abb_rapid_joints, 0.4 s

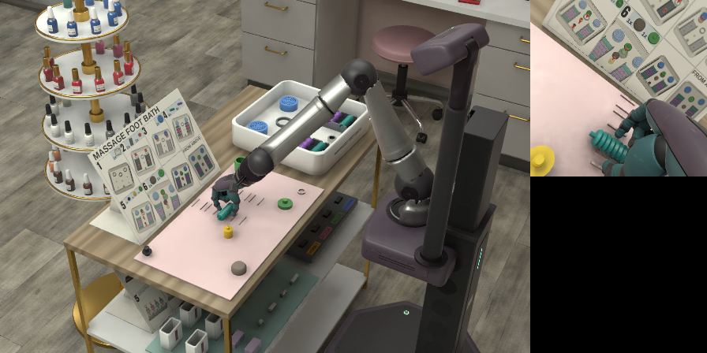R joints -6 32 31 103 -71 34 85, 546 234 30, 0 0 -100, 100 0 0, 20, tips 15 22 124, 15 71 126, 7 43 74, -10 40 66, -21 39 59. Torso joints 548. Base. Camera -449 1700 1474, 41 -69 -60, -86 -51 0
MoveAbsJ [-6.2,32.3,30.9,102.6,-71.3,34.2,85.2], vmax, fine, tool0;
g_MoveTo 20.0;
Set_thumb [15.4,22.2,124.5];
Set_index [15.2,71.3,125.5];
Set_middle [6.6,43.2,73.9];
Set_ring [-9.8,40.1,65.8];
Set_little [-21.4,38.7,59.3];
Set_torso [548.3];
Set_base [0.0,0.0,0.0];

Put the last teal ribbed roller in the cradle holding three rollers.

g_MoveTo 7.8;
Set_thumb [15.4,30.5,124.5];
Set_index [15.2,63.2,125.6];
Set_middle [6.5,43.1,74.0];
Set_ring [-9.9,40.1,65.6];
Set_little [-21.0,38.8,58.8];
Set_base [0.1,0.0,0.0];
